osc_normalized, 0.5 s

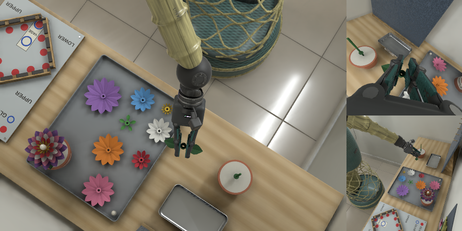R 810 25 191, 69 13 -71, 19 -98 0, 15. Camera 985 50 1382, -20 -6 -98, -32 95 0

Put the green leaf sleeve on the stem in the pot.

[-0.022, 0.685, 0.212, 0.001, 0.007, 0.178, 0.77]
